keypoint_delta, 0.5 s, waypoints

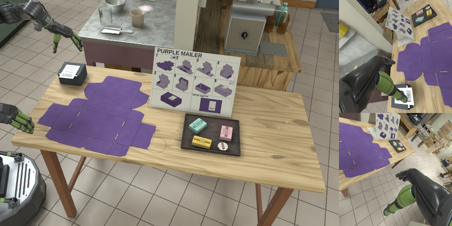R -502 773 689, 0 100 0, 97 0 25, 96, tips 15 -12 123, 21 106 124, 4 106 125, -13 107 122, -28 104 102. L -443 784 1205, 0 100 0, -97 0 -25, 96, tips 15 12 123, 21 -106 124, 4 -106 125, -13 -107 122, -28 -104 102. Base. Camera 1051, 3 70 71, 100 -5 0

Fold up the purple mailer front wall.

R500500500501501499501501499 L500500500 B491361592
